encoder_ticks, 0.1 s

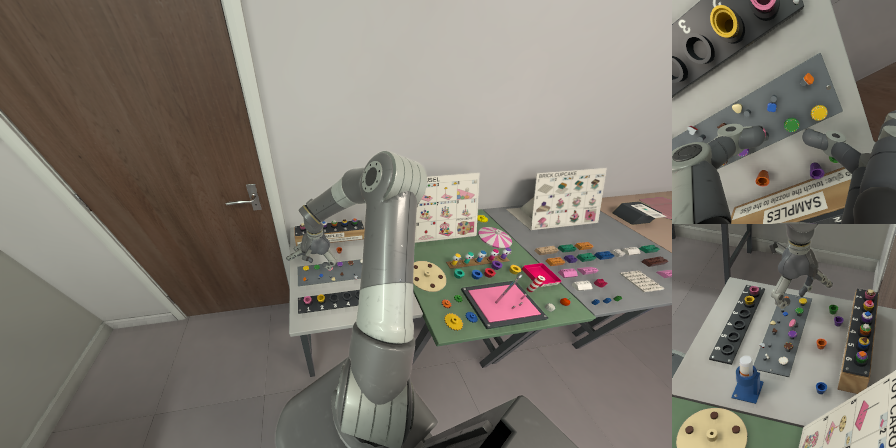R joints 46 42 38 106 -50 52 -36, 572 -155 65, 0 0 -100, 83 55 0, 45, tips 0 -35 157, 30 124 157, 0 33 160, -30 124 157. Torso joints 749. Camera 11 111 826, 64 -41 -66, -54 -84 0
2573,2529,2476,3252,1482,2634,1636,45,0,-35,157,30,124,157,0,33,160,-30,124,157,749

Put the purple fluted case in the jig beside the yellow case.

2581,2547,2491,3231,1453,2643,1510,44,0,-35,158,30,124,157,0,33,160,-30,124,157,749
